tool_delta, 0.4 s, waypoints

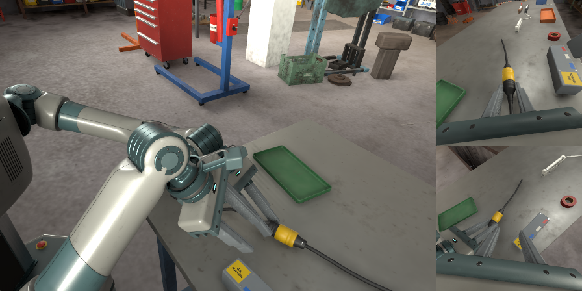R 74 453 357, 57 81 14, -15 26 -95, 55. L 149 564 462, 64 65 -41, -55 0 -84, 33. Camera 599, 2 58 81, 100 -4 0

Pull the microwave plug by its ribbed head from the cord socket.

R498462553472483518500 L467535455501501499490
